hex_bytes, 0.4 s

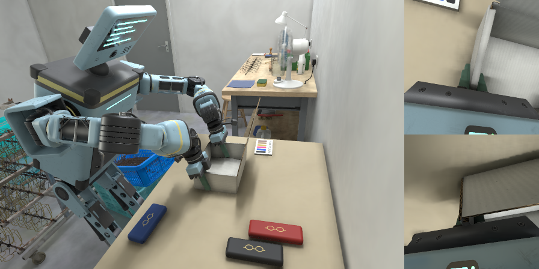R -27 611 773, 31 95 -10, 30 0 95, 9. L 66 606 991, 32 94 -9, -30 1 -95, 9. Base. Camera 1452, -4 45 89, 100 8 0

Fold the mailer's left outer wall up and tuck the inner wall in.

800800800800800800FF57E67EF8507F5800800EB4800800800
